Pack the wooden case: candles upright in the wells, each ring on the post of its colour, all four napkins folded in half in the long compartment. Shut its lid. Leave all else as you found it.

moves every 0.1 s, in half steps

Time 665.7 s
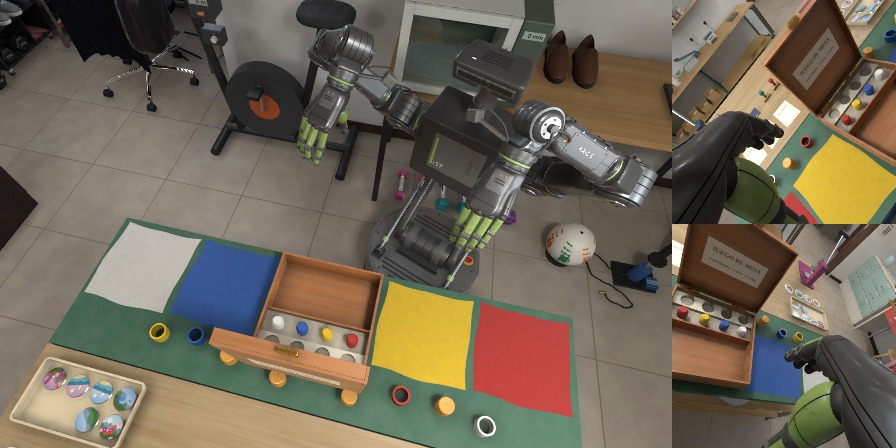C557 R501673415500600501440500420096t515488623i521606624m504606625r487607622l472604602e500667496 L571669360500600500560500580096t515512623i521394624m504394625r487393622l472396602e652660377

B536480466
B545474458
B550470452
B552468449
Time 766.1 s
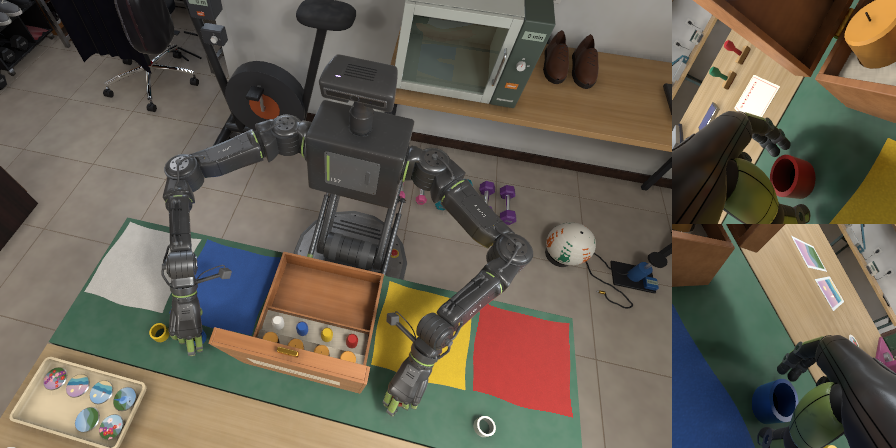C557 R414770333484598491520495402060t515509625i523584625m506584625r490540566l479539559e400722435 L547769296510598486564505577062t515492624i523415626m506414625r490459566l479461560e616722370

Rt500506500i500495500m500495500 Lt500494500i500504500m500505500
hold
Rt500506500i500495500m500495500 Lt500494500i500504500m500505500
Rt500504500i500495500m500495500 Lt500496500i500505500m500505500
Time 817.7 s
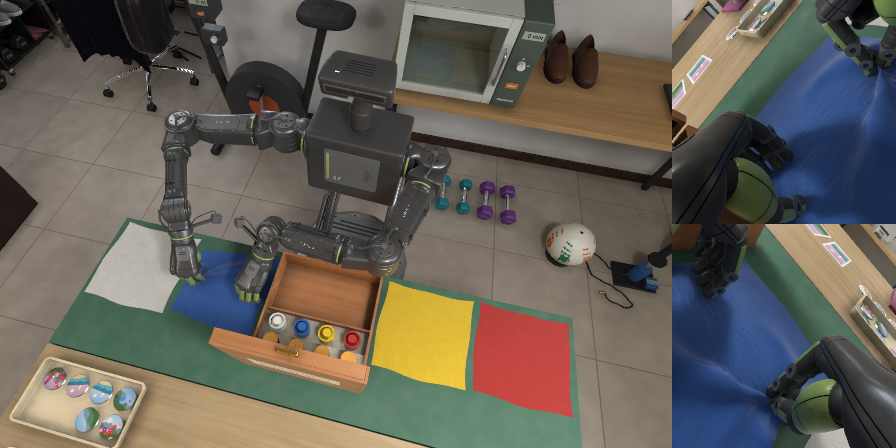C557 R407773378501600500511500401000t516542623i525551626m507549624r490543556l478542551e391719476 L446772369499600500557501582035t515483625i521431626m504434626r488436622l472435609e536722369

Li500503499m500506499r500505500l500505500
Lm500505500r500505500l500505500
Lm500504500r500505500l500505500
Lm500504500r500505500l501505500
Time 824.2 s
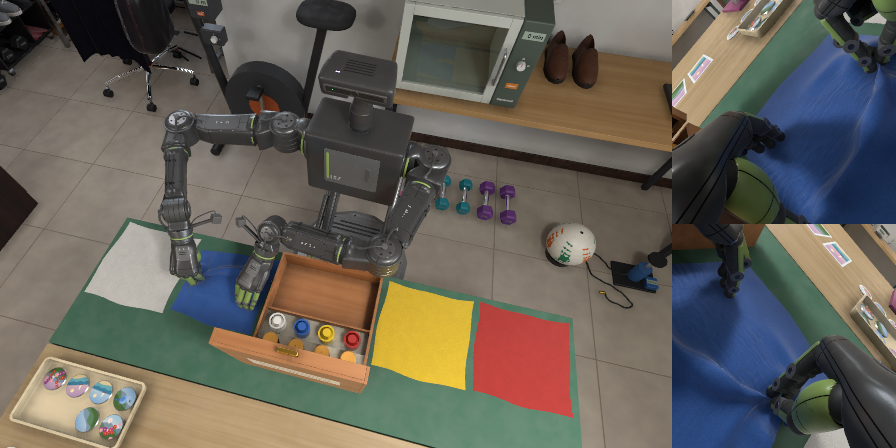C557 R407773378501600500511500401000t516542623i525551626m507549624r490543556l478542551e391719476 L447772369499600499557501582093t515508624i521400625m504400625r487400622l472400605e536723369

Lt500486500i500513500m500512500r500512500l500510504
Lt501486501i500511500r500511500l500510504
Lt501493501i500501500m500502500r500503500
Lt501479500i500508500m501506500r500502500l500501500
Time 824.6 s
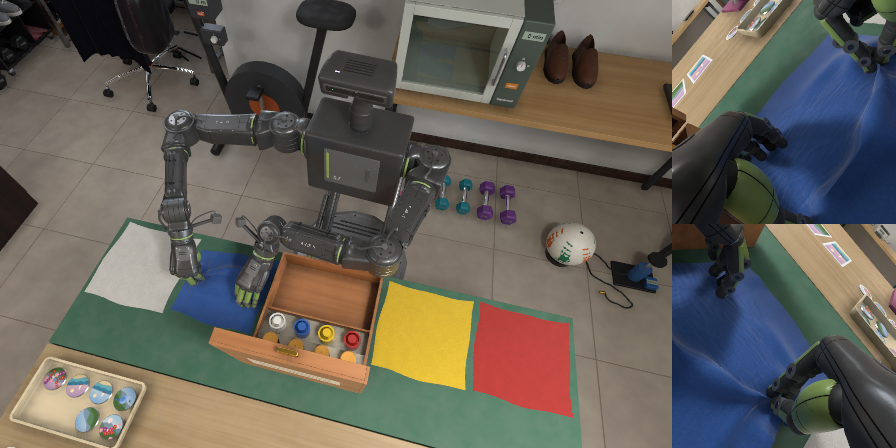C557 R407773378501600500511500401000t516542623i525551626m507549624r490543556l478542551e391719476 L447772369499600499557501582079t514502624i520411625m503404625r488411622l472411609e536723369

Lt502465498i500515500m501509500
Lt503459496i500519499m501511500
Lt503461494i500518498m500511500r500504500l500502500
Lt504468492i500517497m500512499r500510500l500509500
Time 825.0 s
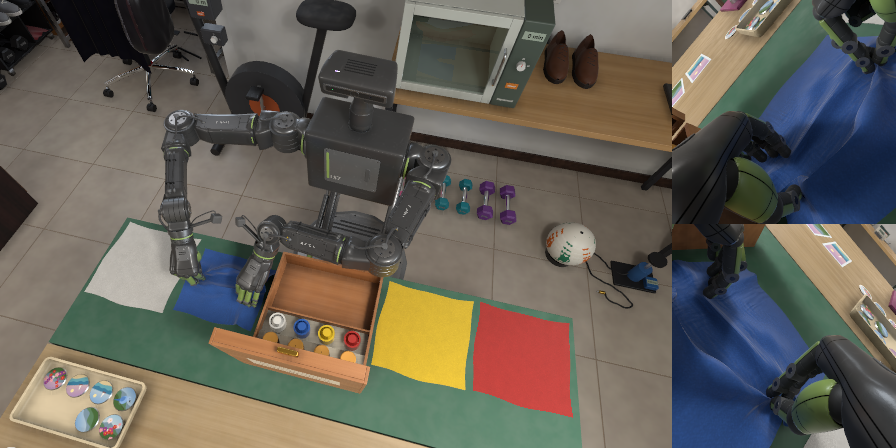C557 R407773378501600500511500401000t516542623i525551626m507549624r490543556l478542551e391719476 L446772369499600500557501582029t516465621i521427624m504416624r488414622l472413609e536723369

Lt502485496i500513498m500512499r500515500l500514500
Lt500503502i500509499m500510500r500514500l500513500
Lt499510504i500504500r500510500l500509500
Lt498530506i500484502m499495502r500491500l500490500
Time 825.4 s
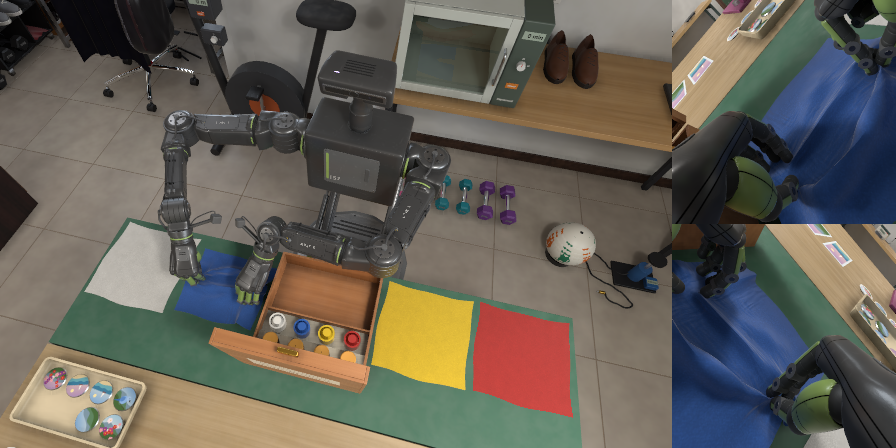C557 R407773378501600501511501401000t516542623i525551626m507549624r490543556l478542551e391719476 L446773369498600499557502582023t516465621i521433624m505422624r488430622l472428609e536723369

L507510504i500480502
Lt499521502i500478501m499494501
Lt499520501i501483500m499494501
L501500498500500500500t499521501i501488499m500495501
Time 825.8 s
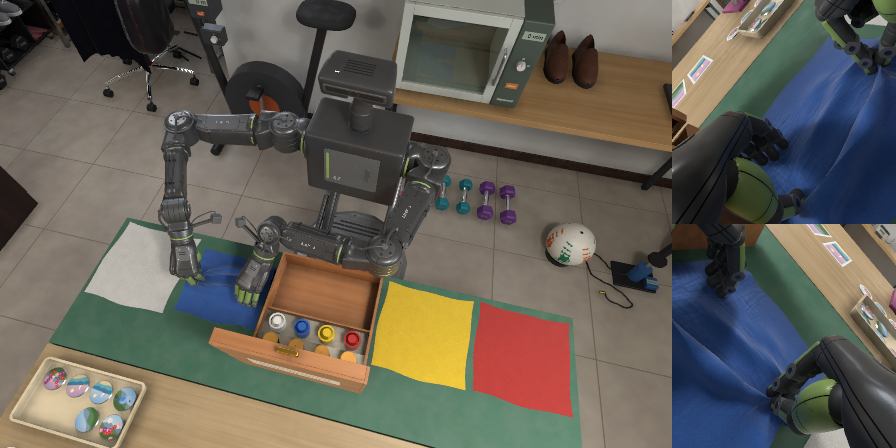C557 R407773378501600501511500401000t516542623i525551626m507549624r490543556l478542551e391719476 L446772369499600499557501582049t516478624i521410626m504419625r488418622l472415609e536723369

L502498501t499522500i500498499m500495501r500499500
Lt499518499i500507500
Lt499510499i500508501m500501500
Lt500497500i500506500m500503499
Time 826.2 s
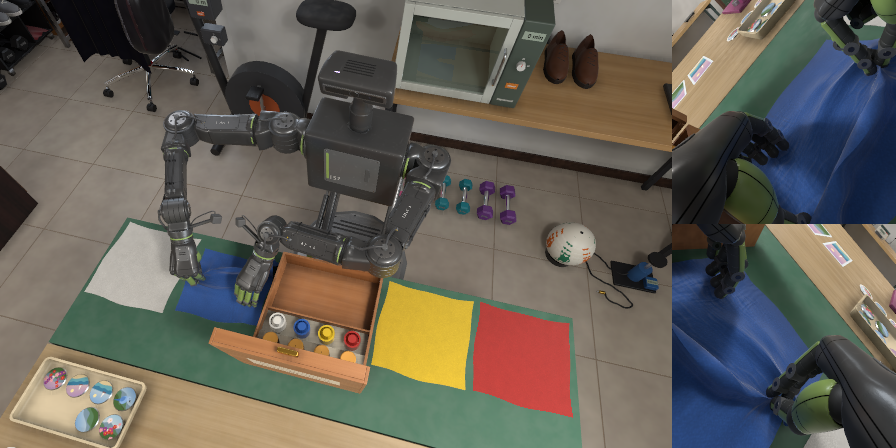C557 R407773378501600501511501401000t516542623i525551626m507549624r490543556l478542551e391719476 L446772369499600499557502582070t514500624i521416626m504414626r488417622l472415609e537723369

Lt500491501i500503500
L502500501t501490501m500504499
Lt501492501
Lt501492500m500501500
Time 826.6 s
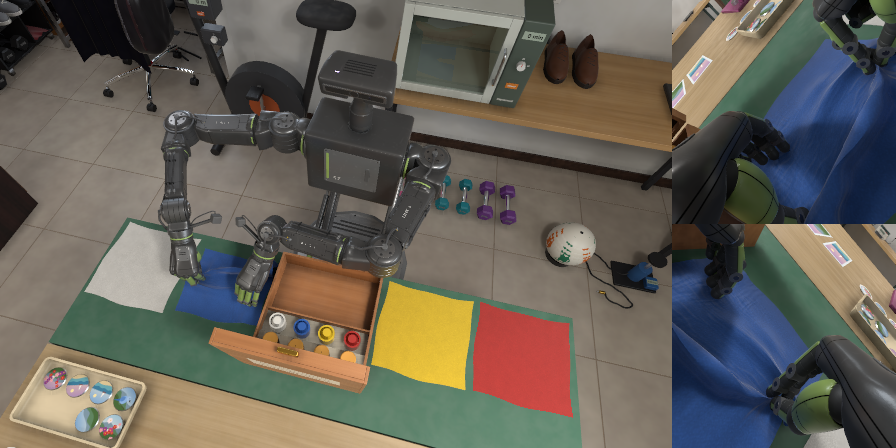C557 R407773378501600501511501401000t516542623i525551626m507549624r490543556l478542551e391719476 L447772369499600499557501582061t514494624i521418625m504418625r488417622l472415609e536723369

L502500497503500499500t501491500
L504498498509500496500t501491500
L504498498512500496500
L502500497509500496500t500500499m500499501
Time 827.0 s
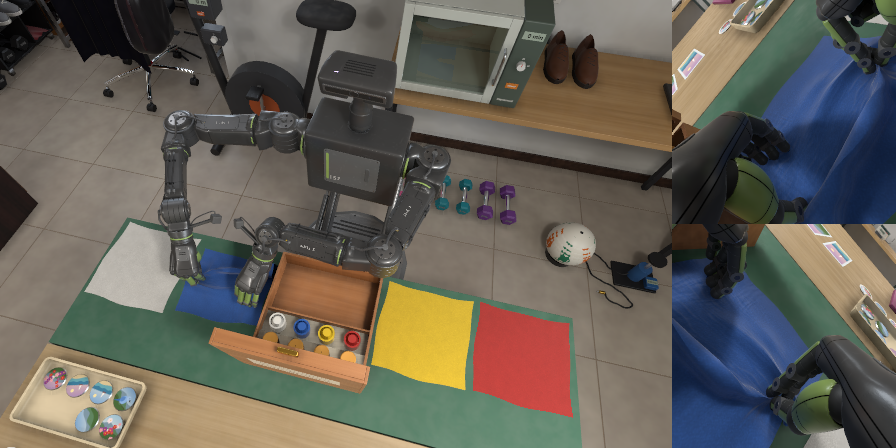C557 R407773378501600501511501401000t516542623i525551626m507549624r490543556l478542551e391719476 L447772369501600506557495582052t515485624i521417625m504418625r488417622l472415609e536723369

L502502497505498499500t500503500
L501502494i499500500
L501504491m500498501
L501504487t500501500m500497501
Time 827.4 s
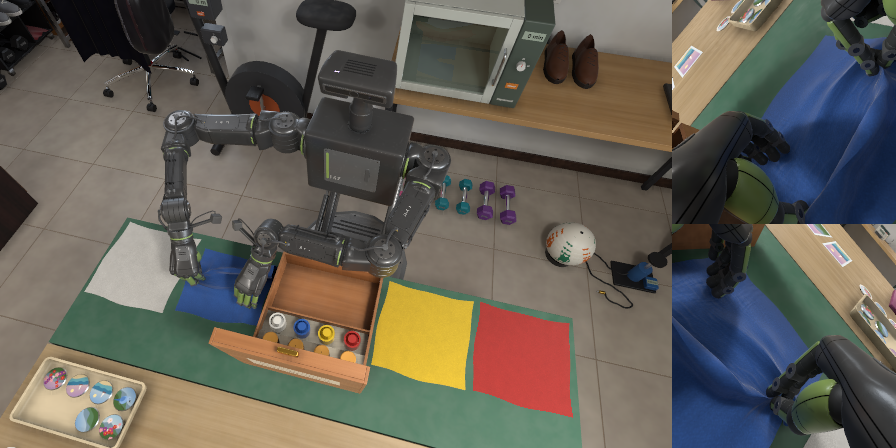C557 R407773378501600501511500401000t516542623i525551626m507549624r490543556l478542551e391719476 L446772368501600507557494582053t515488624i521420625m504421625r488417622l472415609e536723369

L500502484m500495501
L500502484m500494501
L498502485i500497500m499493501
L498502485
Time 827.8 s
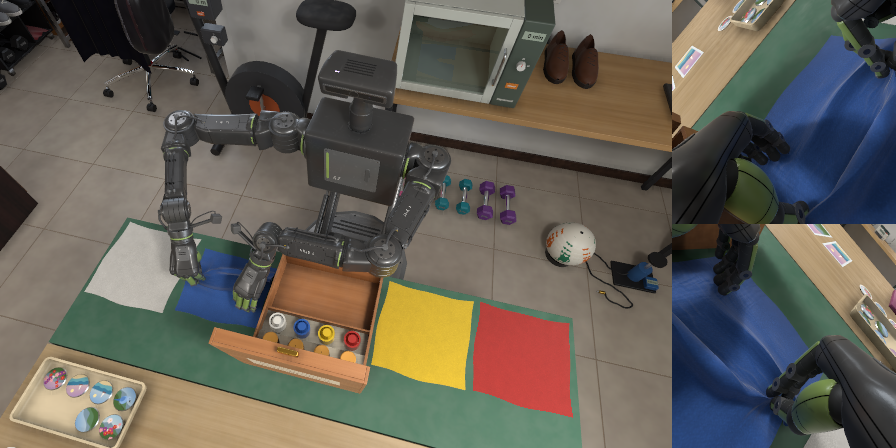C557 R407773378501600501511500401000t516542623i525551626m507549624r490543556l478542551e391719476 L446772365501600507557493582054t515489624i521419625m504420625r488417622l472415609e536723369

L498502485m499493501
L499502486i500497500m499492501
L499502486i500497501
L499502486
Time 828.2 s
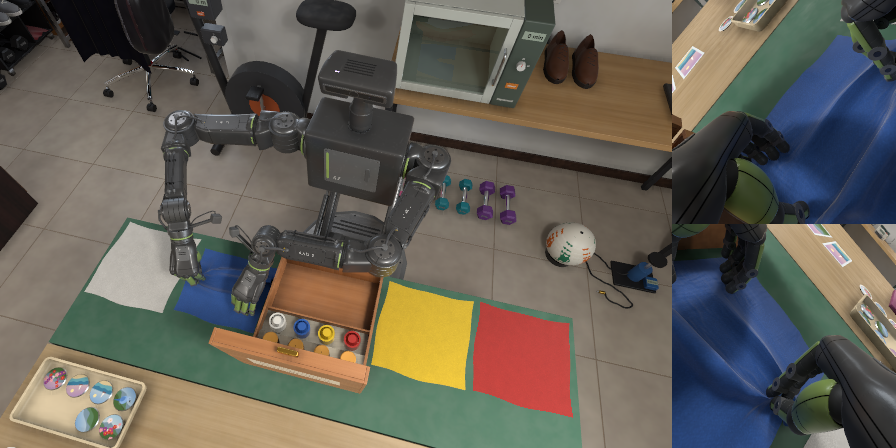C557 R407773378501600501511500401000t516542623i525551626m507549624r490543556l478542551e391719476 L445772363501600507557493582055t515489624i521418626m504418625r488417622l472415609e536723369

L498502485m500493501
L498504485m500494501
L498504485i500496500
L498504485
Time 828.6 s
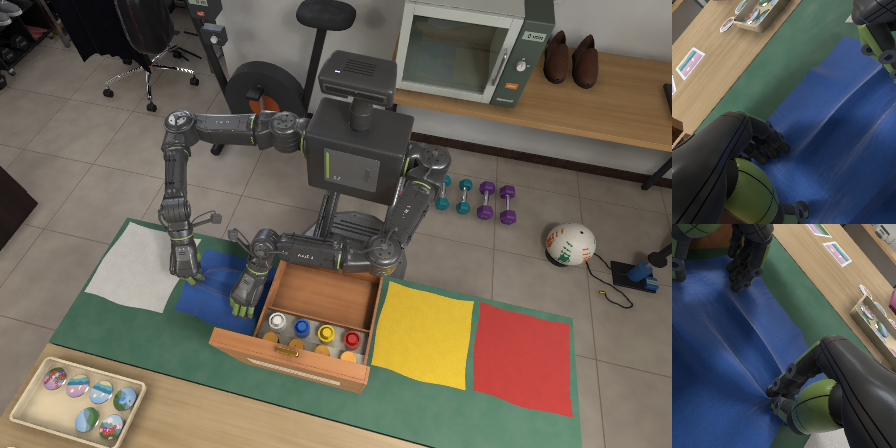C557 R407773378501600500511500401000t516542623i525551626m507549624r490543556l478542551e391719476 L444772360501600507557494582056t515489624i521419626m504417625r488417622l472415609e536723369

L499504486
Li500495499
Lm499495501
Lm499495502
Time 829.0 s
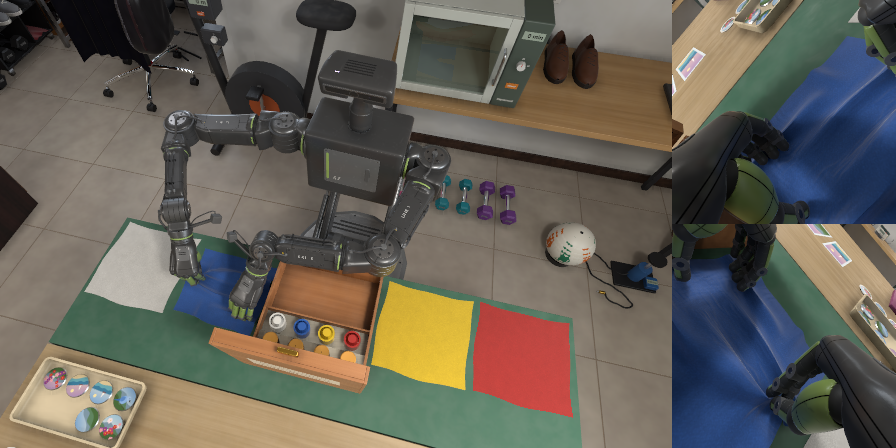C557 R407773378501600501511500401000t516542623i525551626m507549624r490543556l478542551e391719476 L444772359501600507557494582058t515489624i521415625m504417625r488417622l472415609e535723369

Li500501500m499495502
Li500503500
L503500499t500505500i500498500m499489501r500495500l501497500
L502494501498500499500m499488501
L501488505497500501500m499488500
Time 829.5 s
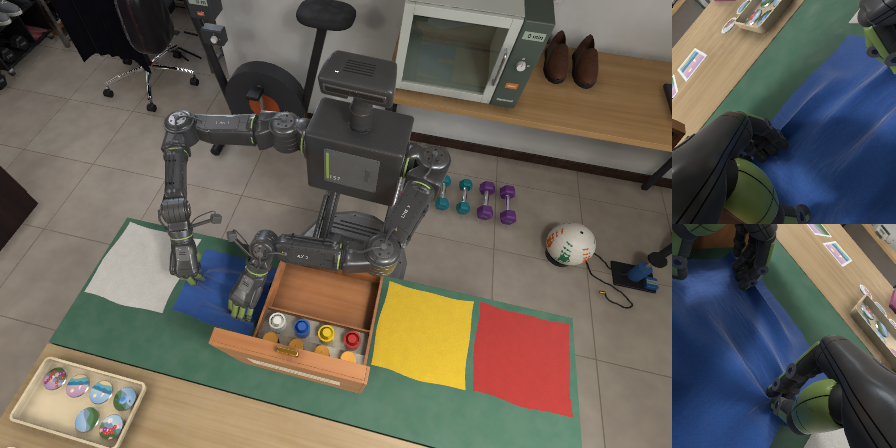C557 R407773378501600501511501401000t516542623i525551626m507549624r490543556l478542551e391719476 L444771359501600506557494582067t515493624i521413625m503409626r487413622l473412609e535723369

L503486518496500502500m500493500l500499500
L508488526495500501500m500503499l500499500e501486498
R502498501 L508496529495500501500m501506499l500499500
L508502526m501506499l500499500
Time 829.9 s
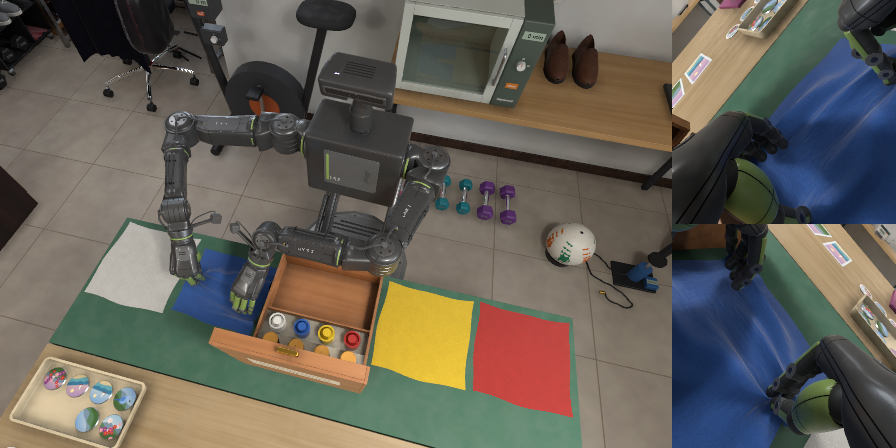C557 R407772378501600501511501401000t516542623i525551626m507549624r490543556l478542551e391720476 L445770364500600502557498582067t515493624i521413625m504410625r487412622l473411609e536721369

L506506518497500501500m500503500
L504510509
L502510504m500501500
L503510502
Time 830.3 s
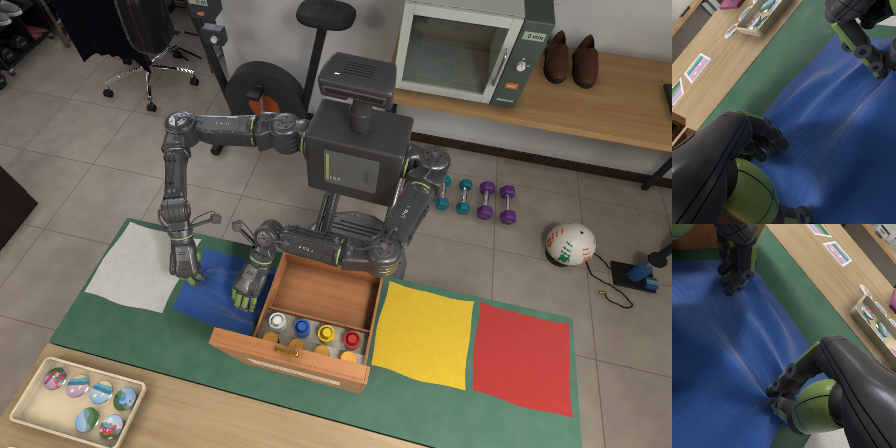C557 R407773378501600501511501401000t516542623i525551626m507549624r490543556l478542551e391720476 L445772366500600501557499582066t515494624i521413625m504412625r487412622l473410609e536722369

L502508501
L503506502
L503506502
Lm500500501
Lm500501501
hold
Lt500495500i500506500m500505501r500505500l500504500
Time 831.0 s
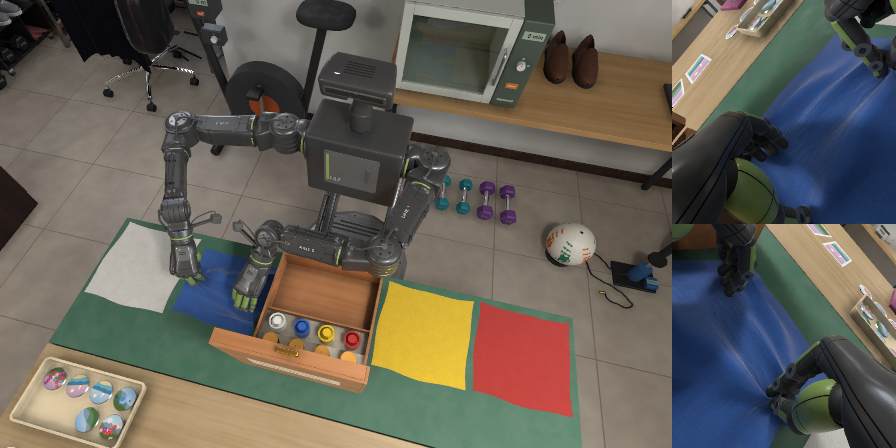C557 R407772378501600501511500401000t516542623i525551626m507549624r490543556l478542551e391720476 L445772366499600501557500582066t515493624i521413625m504412625r487412622l473410609e536723369

hold
Lt500495500i500506500r500505500l500504500
Lt500495500i500506500m500500501r500505500l500504500
Lr500505500l500505500
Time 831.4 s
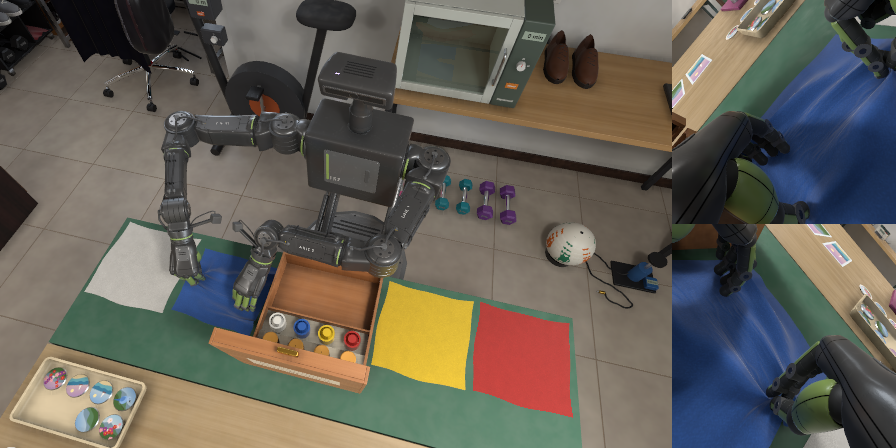C557 R407773378501600501511500401000t516542623i525551626m507549624r490543556l478542551e391720476 L445772366499600500557500582057t515488624i521420625m504413625r488418622l473416609e536723369

Lt500496500i500505500r500505500
Lt500496500i500505500r500505500l500504500
Lt500496500r500505500l500505500
Lt500496500i500504500r500505500
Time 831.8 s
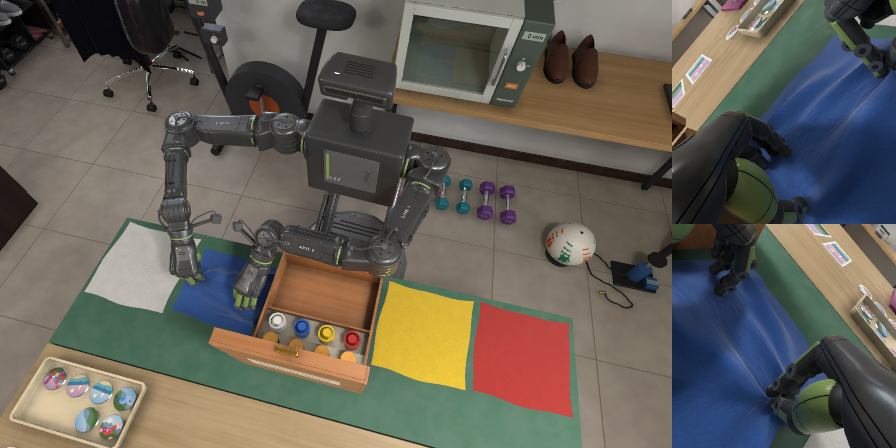C557 R407772378501600501511500401000t516542623i525551626m507549624r490543556l478542551e391720476 L445772366499600500557500582050t515484624i521426625m504412625r488425622l473422609e536723369

Lt500496500i500504500r500506500l500504500
Lt500496500r500506500l500505500
Lt500496500i500504500r500506500
Lt500496500r500506500l500505500
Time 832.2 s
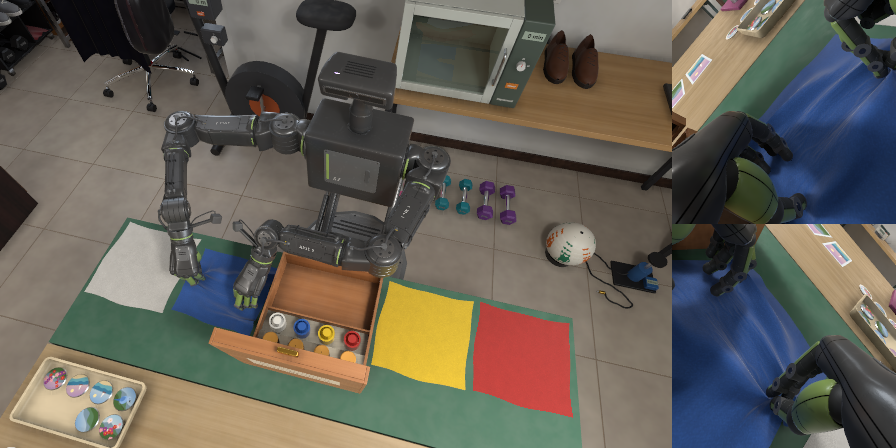C557 R407772378501600501511500401000t516542623i525551626m507549624r490543556l478542551e391720476 L445772366499600500557500582044t515481624i521431625m504412625r488432622l473428609e536723369

Lt500496500i500504500r500506500l500505500
Lt500495500i500504500r500506500l500505500
Lt500495500r500506500l500505500
Lt500494499i500504500r500506500l500505500
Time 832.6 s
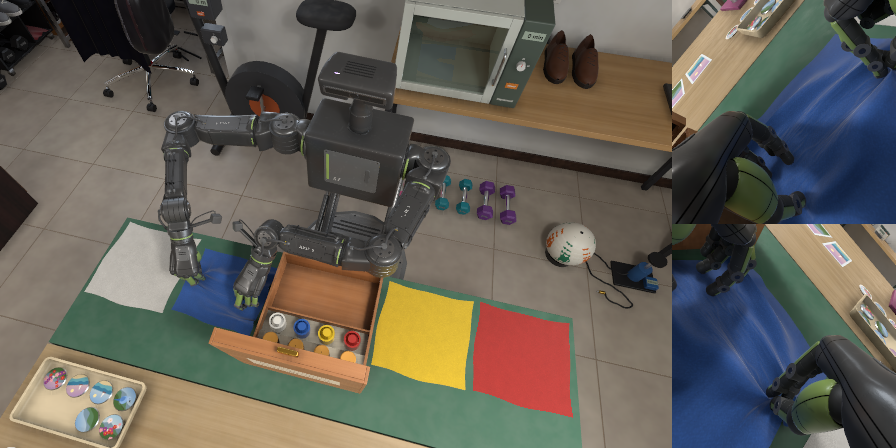C557 R407772378501600501511500401000t516542623i525551626m507549624r490543556l478542551e391720476 L445772366500600501557500582040t515479625i521435625m504412625r488440622l472434609e536723369

Lt500493499i500504500r500506500l500505500
Lt500494500r500506500l500505500
Lt500496500i500504500r500506500l500505500
Lt500496500i500504500r500506499l500505500
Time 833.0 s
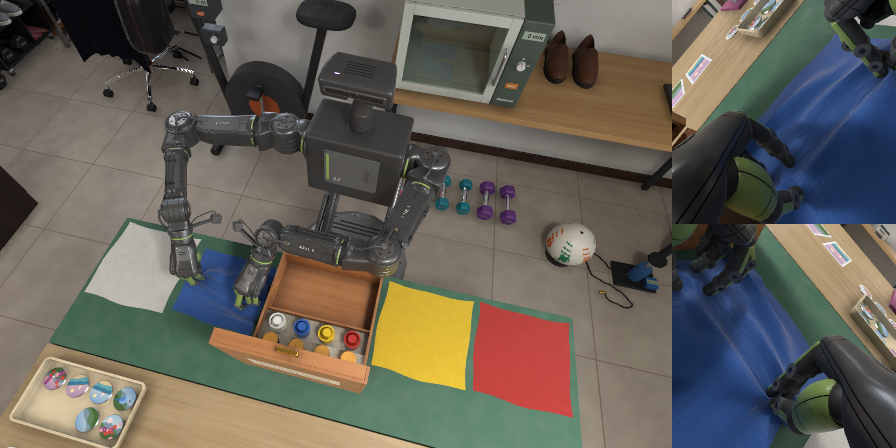C557 R407772378501600501511500401000t516542623i525551626m507549624r490543556l478542551e391720476 L445772366500600501557500582032t515473625i521439625m504412625r487447622l472440609e536723369

Lt500495500i500504500r500506499l500505500
Lt500494500i500504500l500505500
Lt500494500i500504500r500502500l500506500
Lt500498499i500504500m501500500l500506500
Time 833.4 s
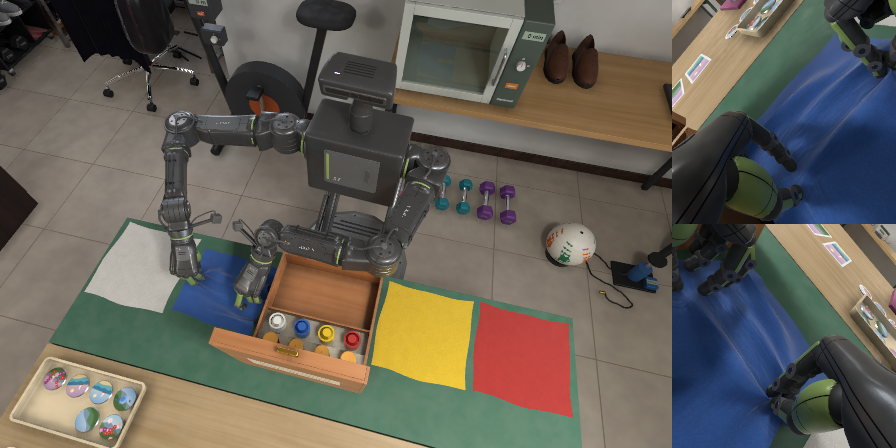C557 R407772378501600500511500401000t516542623i525551626m507549624r490543556l478542551e391720476 L446772366500600501557499582029t515472625i521445625m504411626r487453621l472447609e536723369

Li500505500
Li500505500
Li500505499
Li500503499r500495501l500498500
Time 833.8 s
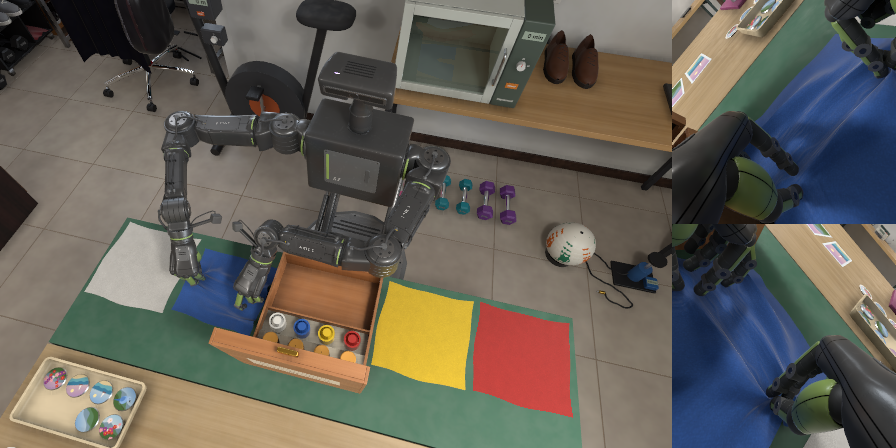C557 R407772378501600501511500401000t516542623i525551626m507549624r490543556l478542551e391720476 L445772366500600501557499582026t515472624i521449626m504412625r487453621l472451609e536723369

Lt500493499i500503499m500501500r500483500l501483500
Lt500489498i500503499m500503500
Lt501488497
Lt501490497i499503498m500504500r500497500l500497500
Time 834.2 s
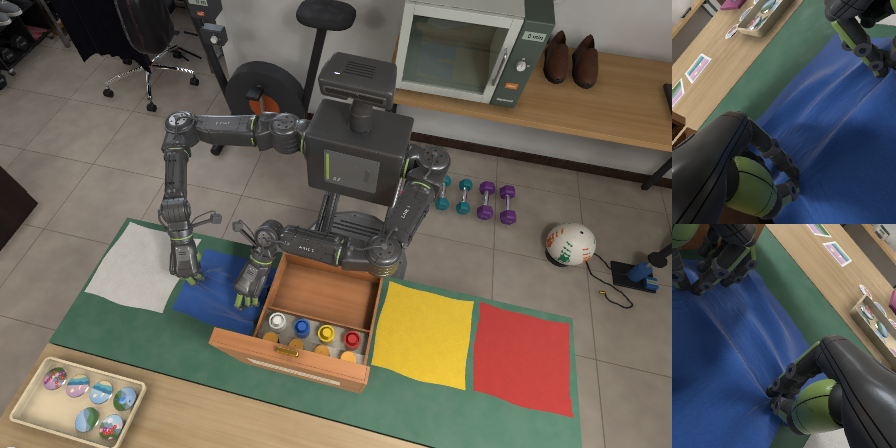C557 R407773378501600501511500401000t516542623i525551626m507549624r490543556l478542551e391720476 L445772366500600501557500582016t515464623i521453624m504412624r487437621l473435609e536723369

Li499503499m500504501
Lr500501500
hold
hold
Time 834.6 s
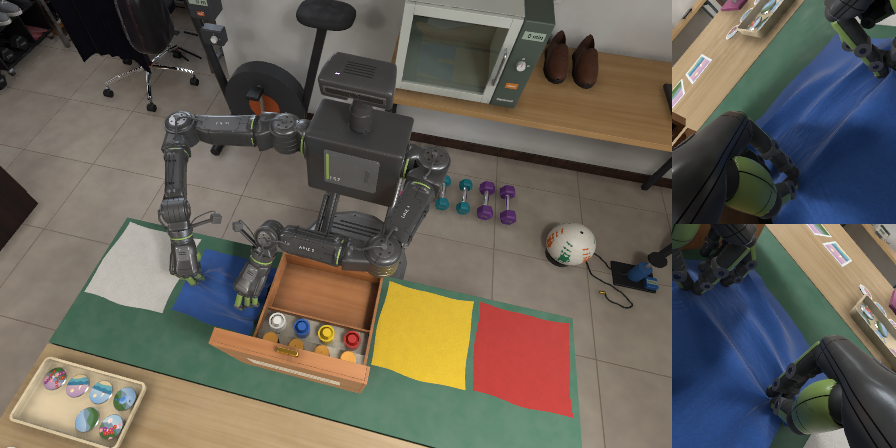C557 R407772378501600501511500401000t516542623i525551626m507549624r490543556l478542551e391720476 L445772366499600500557500582015t515463623i520452625m504413625r487437621l472435610e536723369

Lt501496499
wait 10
L503506502504500498500t501497499i500501499m500503500r500499500l500499500
L503504502507500497500t500508501i501486503m500502500r500491501l500491501
Lt500524502i501469502m500500501r500482501l499481501
Lt500530502i501467501r500478500l499479500
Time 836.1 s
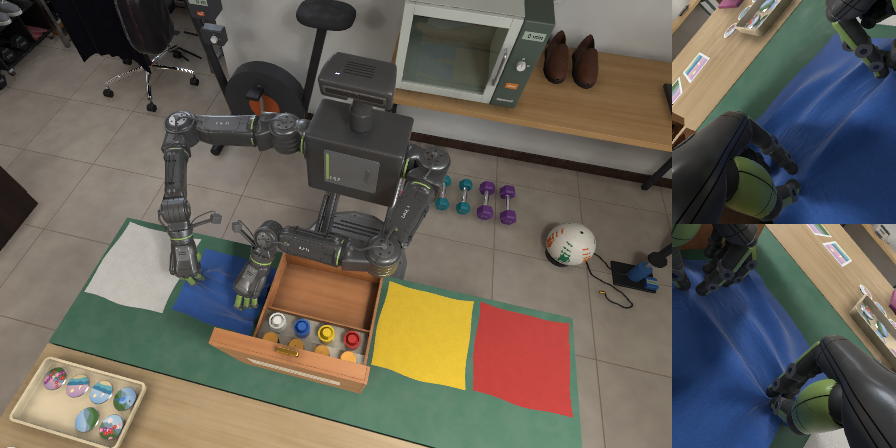C557 R407772378501600501511500401000t516542623i525551626m507549624r490543556l478542551e391720476 L445772366500600502557498582028t515471624i521444626m504412625r487429622l472425611e536723369

Li500471500l501487499
Li500472497r500491499l502494498
Li499477497
Li500489498r500499500l500498499
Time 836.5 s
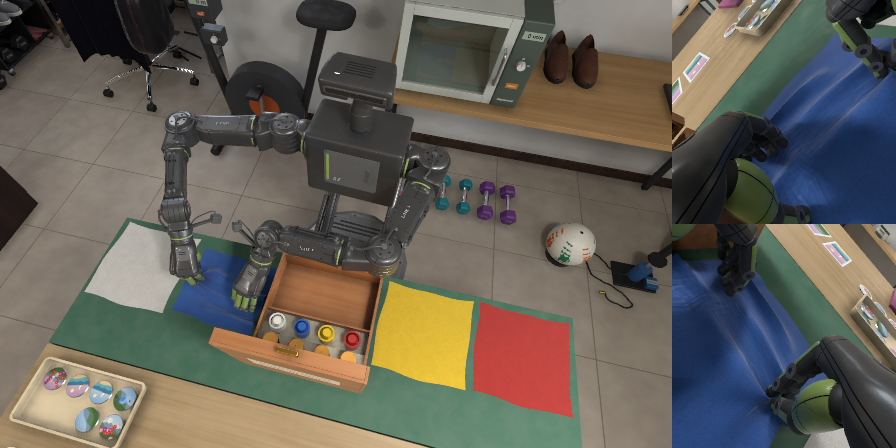C557 R407773378501600501511500401000t516542623i525551626m507549624r490543556l478542551e391720476 L445772366500600502557498582068t515493625i521408624m504412625r487412622l473412609e536723369

Li500503501
Li500508502
hold
hold
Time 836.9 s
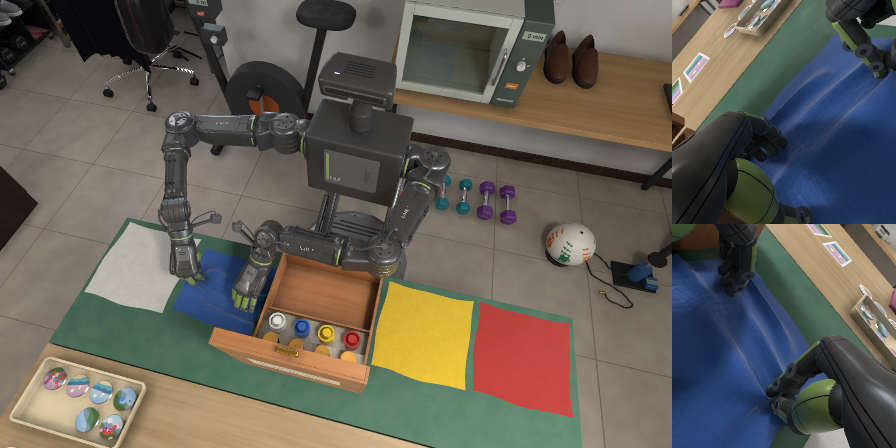C557 R407772378501600501511500401000t516542623i525551626m507549624r490543556l478542551e391720476 L445772366500600502557498582067t515494625i521412625m504412625r487412622l472410609e536723369

L503506507
L505506510
L506506513
L506506513m501503501
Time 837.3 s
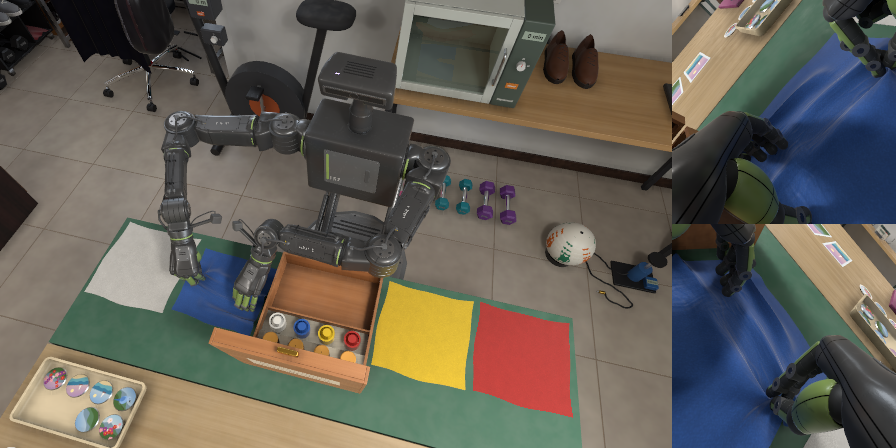C557 R407773378501600501511500401000t516542623i525551626m507549624r490543556l478542551e391720476 L446772367500600502557499582068t515494625i521413625m503410625r487412622l472410609e536723369

L505506515m501505501
L504506516m501507500
L506508518m502509500
L506508518m502510500
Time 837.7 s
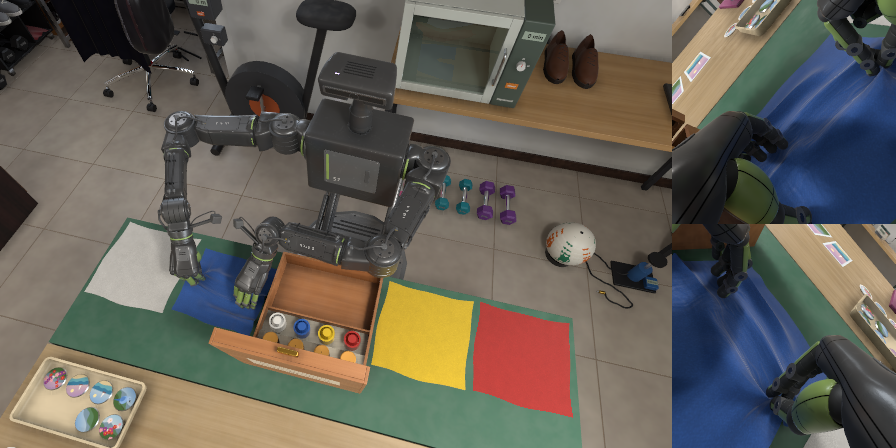C557 R407773378501600501511501401000t516542623i525551626m507549624r490543556l478542551e391720476 L446772369500600501557499582069t515494625i521413625m503407625r487412622l472410609e536723369

L506506518m502511500
L506506518m501512500
L506506518t500499500i500502500m500505500r500503500l500503501
L506506518t500491500i500506500m500502500r500504500
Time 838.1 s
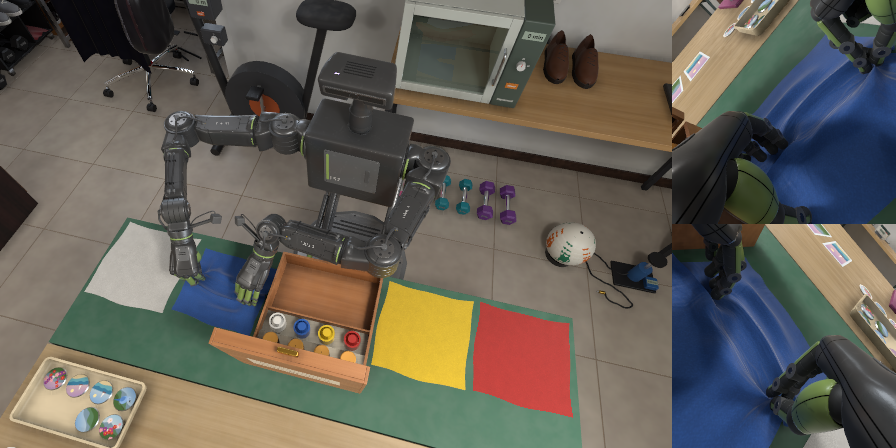C557 R407773378501600501511501401000t516542623i525551626m507549624r490543556l478542551e391720476 L447772371500600502557499582067t515494625i521413625m504410625r487413622l472411609e536723369

L507506516t501484499i500509500m500503500l500503500
L505506515t501485499i500508500m500506500r500502500l500502500
L504506512t500492499i500506500m500509500r500505500l500505500
Lt500499500i500504500m501511500r500507500l500506500
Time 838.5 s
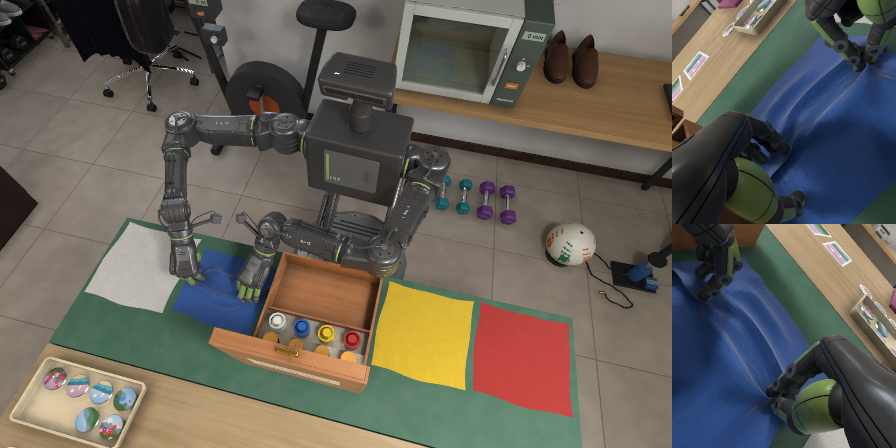C557 R407773378501600501511501401000t516542623i525551626m507549624r490543556l478542551e391720476 L447772373500600502557499582049t516478624i521422625m503407625r487417622l472415609e536723369

Lt499502500m501511500r500507500l500507500
Lt499503500
Lr500503500l500503500
L502506504500500500500t501492499i500507499m500509500
